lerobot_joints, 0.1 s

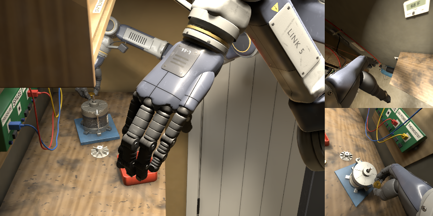R joints 76 58 -32 56 60 -89 -58, 432 -612 975, -2 0 -100, 97 25 -1, 17, tips 14 30 124, 24 62 125, 7 61 126, -10 40 65, -21 39 58. L joints 23 104 -28 51 33 -110 27, 626 278 1353, 4 -8 -100, -93 -36 -1, 96, tips 15 12 123, 21 -106 124, 4 -106 125, -13 -107 122, -28 -104 102. Torso joints 633. Base. Camera 850 722 1678, -40 -78 -48, -89 46 0
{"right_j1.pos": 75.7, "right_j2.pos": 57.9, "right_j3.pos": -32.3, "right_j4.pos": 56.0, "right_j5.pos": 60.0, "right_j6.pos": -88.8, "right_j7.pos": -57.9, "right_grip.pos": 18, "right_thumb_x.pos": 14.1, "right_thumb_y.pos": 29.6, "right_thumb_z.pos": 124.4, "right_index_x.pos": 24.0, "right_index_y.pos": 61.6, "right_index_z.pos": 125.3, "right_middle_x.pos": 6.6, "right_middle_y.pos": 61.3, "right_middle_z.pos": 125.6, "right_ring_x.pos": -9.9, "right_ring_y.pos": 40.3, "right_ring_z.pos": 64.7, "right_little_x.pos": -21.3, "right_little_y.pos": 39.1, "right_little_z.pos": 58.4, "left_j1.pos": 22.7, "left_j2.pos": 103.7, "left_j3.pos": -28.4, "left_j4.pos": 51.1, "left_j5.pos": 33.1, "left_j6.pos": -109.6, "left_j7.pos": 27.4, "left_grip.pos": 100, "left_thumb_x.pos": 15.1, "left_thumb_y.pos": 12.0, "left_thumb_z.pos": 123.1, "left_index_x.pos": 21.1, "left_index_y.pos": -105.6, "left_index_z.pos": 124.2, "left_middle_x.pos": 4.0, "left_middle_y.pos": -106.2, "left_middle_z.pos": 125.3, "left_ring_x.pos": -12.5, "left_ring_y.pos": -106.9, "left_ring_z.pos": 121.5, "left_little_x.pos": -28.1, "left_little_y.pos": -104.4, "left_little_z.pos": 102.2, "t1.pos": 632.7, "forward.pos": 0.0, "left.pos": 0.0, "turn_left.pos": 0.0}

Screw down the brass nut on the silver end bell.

{"right_j1.pos": 77.4, "right_j2.pos": 49.6, "right_j3.pos": -32.6, "right_j4.pos": 71.8, "right_j5.pos": 44.8, "right_j6.pos": -81.8, "right_j7.pos": -28.3, "right_grip.pos": 1, "right_thumb_x.pos": 16.5, "right_thumb_y.pos": 43.3, "right_thumb_z.pos": 120.1, "right_index_x.pos": 23.1, "right_index_y.pos": 55.7, "right_index_z.pos": 124.0, "right_middle_x.pos": 5.5, "right_middle_y.pos": 55.1, "right_middle_z.pos": 122.9, "right_ring_x.pos": -9.9, "right_ring_y.pos": 40.2, "right_ring_z.pos": 61.8, "right_little_x.pos": -20.2, "right_little_y.pos": 39.1, "right_little_z.pos": 56.0, "left_j1.pos": 22.6, "left_j2.pos": 103.7, "left_j3.pos": -28.5, "left_j4.pos": 50.8, "left_j5.pos": 33.0, "left_j6.pos": -109.4, "left_j7.pos": 27.4, "left_grip.pos": 100, "left_thumb_x.pos": 15.1, "left_thumb_y.pos": 12.0, "left_thumb_z.pos": 123.1, "left_index_x.pos": 21.1, "left_index_y.pos": -105.6, "left_index_z.pos": 124.2, "left_middle_x.pos": 4.0, "left_middle_y.pos": -106.2, "left_middle_z.pos": 125.3, "left_ring_x.pos": -12.5, "left_ring_y.pos": -106.9, "left_ring_z.pos": 121.5, "left_little_x.pos": -28.1, "left_little_y.pos": -104.4, "left_little_z.pos": 102.2, "t1.pos": 632.7, "forward.pos": 0.0, "left.pos": -0.1, "turn_left.pos": 0.0}
